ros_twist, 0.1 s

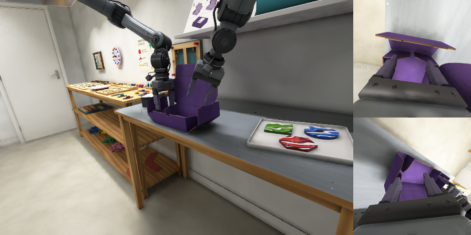R 371 -156 942, -8 48 -87, -64 65 42, 58. L 392 85 872, 0 0 -100, 100 3 0, 76. Base. Camera -108 -612 1083, 60 74 -31, 76 -65 -9

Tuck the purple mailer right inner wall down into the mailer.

right_twist: {linear: {x: 0.071, y: -0.149, z: -0.056}, angular: {x: 0.64, y: 0.39, z: -1.18}}
right_gripper: {position: 0.058}
left_twist: {linear: {x: 0.000, y: 0.000, z: 0.000}, angular: {x: 0.00, y: 0.00, z: 0.00}}
left_gripper: {position: 0.076}
cmd_vel: {linear: {x: 0.000, y: 0.000}, angular: {z: 0.00}}
